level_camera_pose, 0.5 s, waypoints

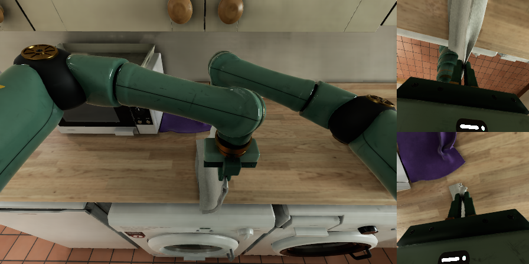R 63 382 454, 0 96 29, 100 0 -1, 9. L 67 383 216, 0 100 0, 100 0 -1, 8. Base. Head 0 46. Camera 1468, 0 72 70, 100 0 0
R516596363500596529600500499009 L517596304500600500600500499008 B500500500 E500500

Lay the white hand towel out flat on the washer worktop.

R538621364500598521600500500006 L538621304500600500600500499007
